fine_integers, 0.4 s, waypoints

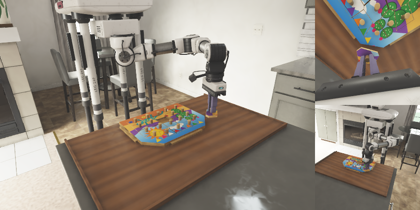R 747 129 1001, 1 0 -100, -93 37 -1, 13. Base. Camera 1248 -471 1358, -76 51 -40, 57 82 -4
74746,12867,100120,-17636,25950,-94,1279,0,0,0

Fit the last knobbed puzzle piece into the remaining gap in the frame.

71068,8980,100127,-25274,18664,-46,756,-12,15,5
